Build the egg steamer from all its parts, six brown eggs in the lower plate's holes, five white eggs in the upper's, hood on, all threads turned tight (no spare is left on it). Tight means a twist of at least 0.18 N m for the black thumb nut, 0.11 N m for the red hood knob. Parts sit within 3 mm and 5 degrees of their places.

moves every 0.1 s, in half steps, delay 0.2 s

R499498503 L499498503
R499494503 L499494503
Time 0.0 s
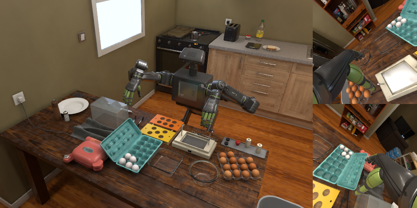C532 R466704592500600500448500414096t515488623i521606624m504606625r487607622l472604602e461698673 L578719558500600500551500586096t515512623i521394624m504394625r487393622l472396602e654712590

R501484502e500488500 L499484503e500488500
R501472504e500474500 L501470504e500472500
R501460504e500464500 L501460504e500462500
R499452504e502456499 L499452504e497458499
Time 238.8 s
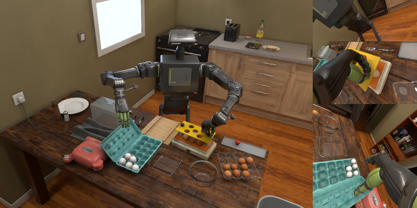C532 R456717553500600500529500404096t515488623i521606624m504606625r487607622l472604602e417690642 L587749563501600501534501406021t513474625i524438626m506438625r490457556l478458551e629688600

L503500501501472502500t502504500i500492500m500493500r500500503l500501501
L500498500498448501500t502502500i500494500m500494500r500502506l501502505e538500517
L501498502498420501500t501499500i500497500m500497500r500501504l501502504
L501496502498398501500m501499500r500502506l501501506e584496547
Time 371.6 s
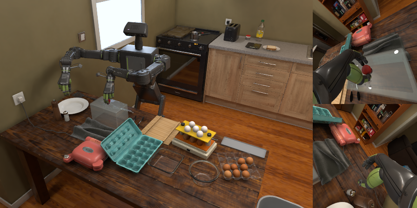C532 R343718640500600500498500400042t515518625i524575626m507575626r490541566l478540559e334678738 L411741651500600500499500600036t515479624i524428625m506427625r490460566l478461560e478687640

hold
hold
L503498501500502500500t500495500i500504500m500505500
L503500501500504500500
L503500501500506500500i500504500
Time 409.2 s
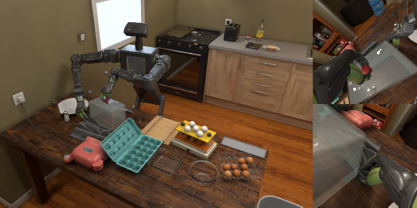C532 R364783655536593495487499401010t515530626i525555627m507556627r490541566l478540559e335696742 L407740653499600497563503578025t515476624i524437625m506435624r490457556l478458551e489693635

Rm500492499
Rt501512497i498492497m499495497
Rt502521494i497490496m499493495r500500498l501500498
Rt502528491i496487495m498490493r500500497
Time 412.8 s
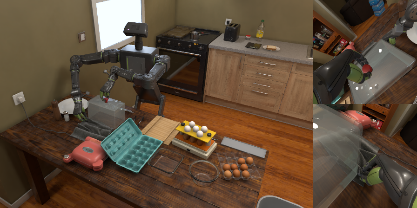C532 R361782648537593495487500401006t514531625i523551626m505553626r489543556l478542551e335696736 L407738653500600497562502578024t519472624i523433626m506433626r490457556l478458551e489692635

R500498500 Lt496483494i499513496
hold
Rt504530489i497486494m500488493 Lt495480493i498514495m500511495
Rt504533487i496485493m500486492 L505498502t496477492i497515495m500512495
L505504502t496476491m500513494
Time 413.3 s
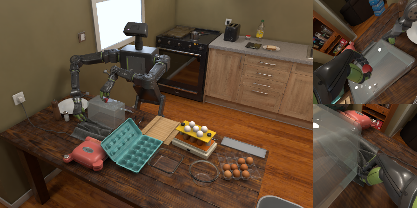C532 R361782648537593495487500401006t514531625i523551626m505553626r489543556l478542551e335696736 L407738653500600497562502578024t518472624i524433626m506433626r490457556l478458551e489692635

Rt503534486 L503508501
Ri493488495 L504512501
L505516502
R501496497 L507516502
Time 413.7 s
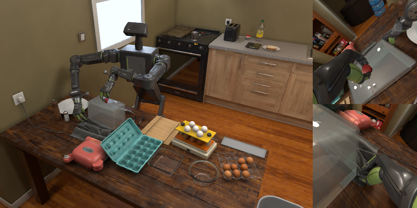C532 R361783648537593495487500401005t515530626i527548625m503552625r489543556l478542551e335696736 L406739653499600497562503578024t517472624i524433626m506433625r490457556l478458551e489693635

R499496496
R497494497 Lt496477492
R494496496
R490496495
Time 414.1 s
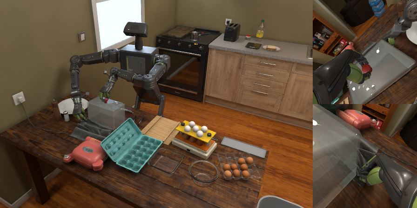C532 R360783648537593495487500401005t515531626i527549625m503551625r489543556l478542551e335697736 L406739653499600497562503578024t517472623i524433626m506433625r490457556l478458551e489693635

R486496496
R484498495
R482498496 L511512501t494478492i498516495
R480498496
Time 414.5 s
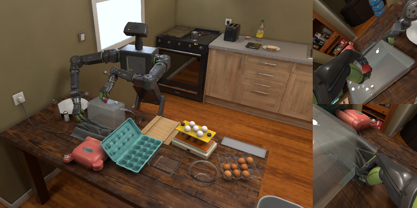C532 R359783648537593495487500401004t516531625i527549625m503551625r489543556l478542551e335698736 L406740653499600497562504578024t517472623i524433626m506433625r490457556l478458551e489693635

R478498497
R478500497
hold
hold
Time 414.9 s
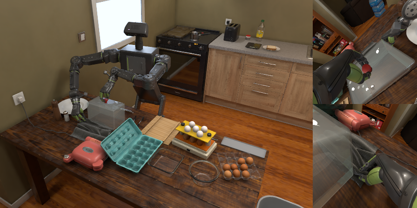C532 R358783647538593496488500401004t518531625i528550625m504549624r489543556l478542551e335699736 L406740653498600497562504578024t517472623i524432626m506432625r490457556l478458551e489693635

hold
R489496498
R494496496 L511510501t493478492
R499494492
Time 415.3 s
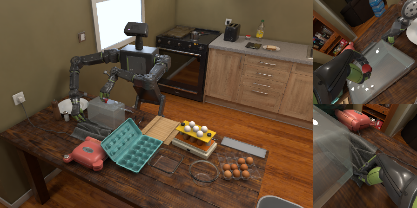C532 R358783647538593496488500401004t519531625i528550626m504549624r489543556l478542551e335699736 L406740653498600497562504578024t517471623i524432626m506432625r490457556l478458551e489693635

R504494488
R506494485
R507492483
R504492482 Lt492478492
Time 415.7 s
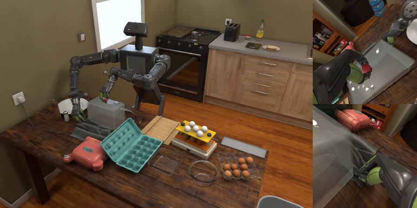C532 R359783645537593495487500401003t518531625i528550625m504549624r489543556l478542551e336698734 L406740653499600497562504578024t517472623i524433626m506432625r490457556l478458551e489693635

R503494484
R502494487
R501494489
R499494492
